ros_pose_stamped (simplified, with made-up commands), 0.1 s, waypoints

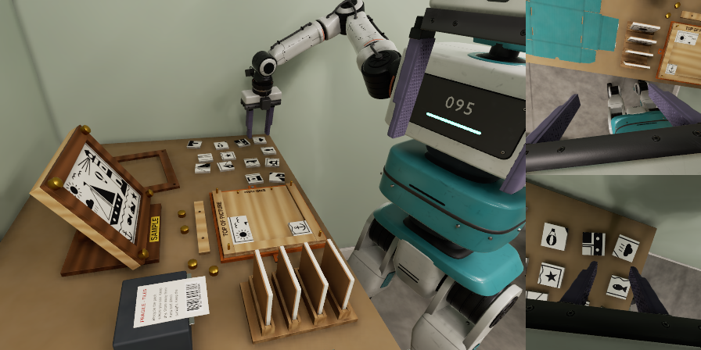R 169 -623 921, -7 -18 -98, -99 14 4, 59. L 358 105 1237, 0 0 -100, 0 -100 0, 128. Base. Camera 708 259 1391, -46 -71 -53, -85 52 5
right_pose: {position: {x: 0.1689, y: -0.6226, z: 0.9209}, orientation: {x: 0.656, y: -0.749, z: 0.046, w: 0.086}}
right_gripper: {position: 0.0594}
left_pose: {position: {x: 0.3580, y: 0.1047, z: 1.2370}, orientation: {x: 1.000, y: 0.001, z: 0.000, w: 0.001}}
left_gripper: {position: 0.1280}
base: {forward: 0.0000, left: 0.0000, turn_left: 0.000}

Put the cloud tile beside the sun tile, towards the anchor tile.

right_pose: {position: {x: 0.1443, y: -0.6552, z: 0.9148}, orientation: {x: 0.596, y: -0.795, z: 0.061, w: 0.096}}
left_pose: {position: {x: 0.3579, y: 0.1048, z: 1.2371}, orientation: {x: 1.000, y: 0.001, z: 0.000, w: 0.001}}
